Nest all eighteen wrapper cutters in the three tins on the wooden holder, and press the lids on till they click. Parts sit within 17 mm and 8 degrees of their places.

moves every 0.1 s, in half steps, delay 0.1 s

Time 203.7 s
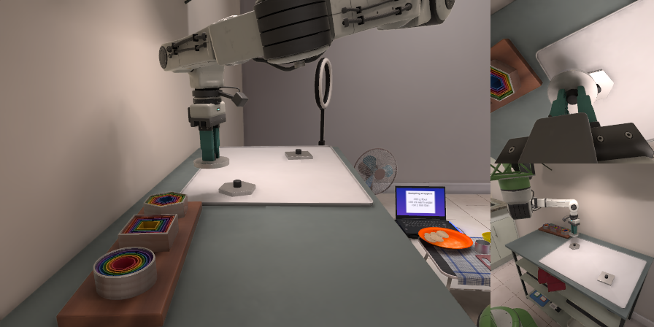C514 R476547447500600500532500595020e519482377

R477494392e550492448
R477494392500498500500e550488451
R477496392e547486456
R477496392e542486463
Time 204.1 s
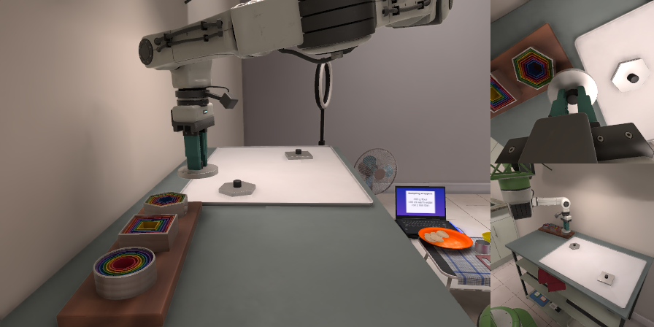C514 R471547424500600500532500595020e529480367

R477494392
R477494392
R477496392
R477496392498498501500e528490481
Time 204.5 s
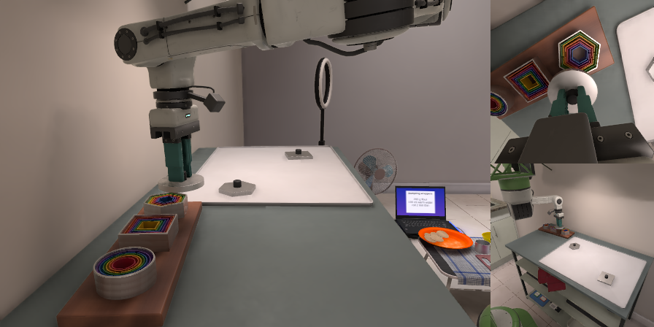C514 R466546401500600500532500595020e537479361

R478494394e519486486
R479494391e515492490
R477494392e510494494
R477496392e503494497
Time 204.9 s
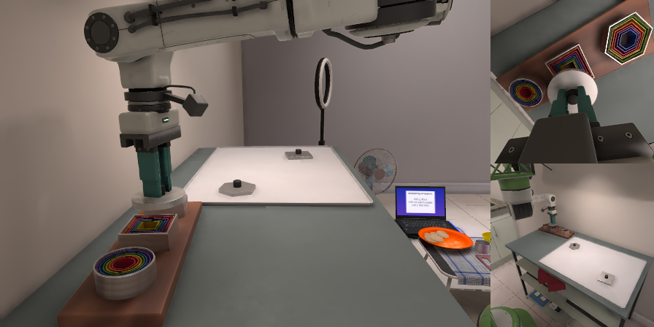C514 R461545378500600500531500595020e541477358

R478498399e496492501
R482502410
R486508430
R490516453
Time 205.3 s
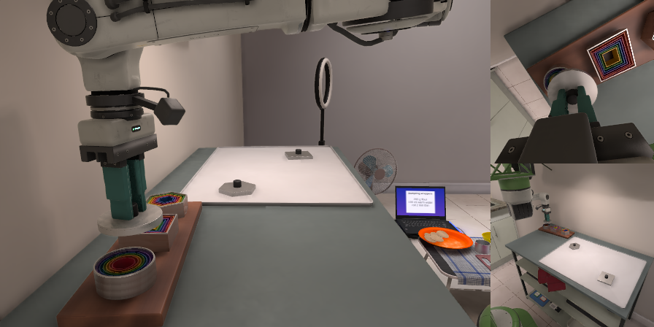C514 R457545359500600500531500595020e539476359

R494516476
R498508491
R499502498500498500500
hold
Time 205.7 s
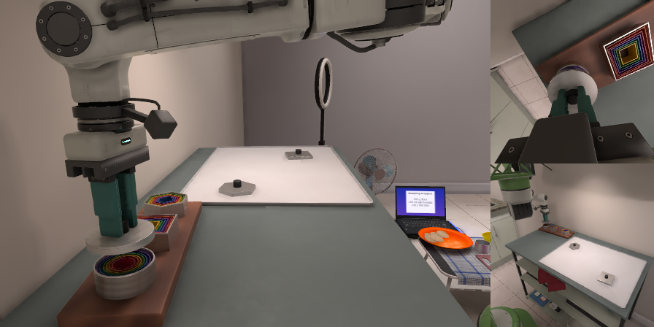C514 R456548355500600500530500595020e538478360

hold
R500518503500496500500
R500538503500492500500
R500540503
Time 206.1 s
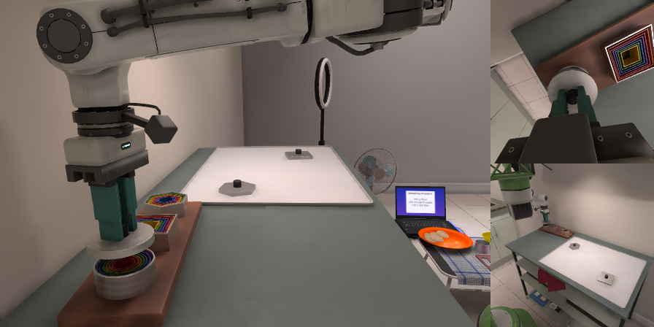C514 R456552356500600500527500596020e537480361

R501528502
R501520502
R500518500
hold
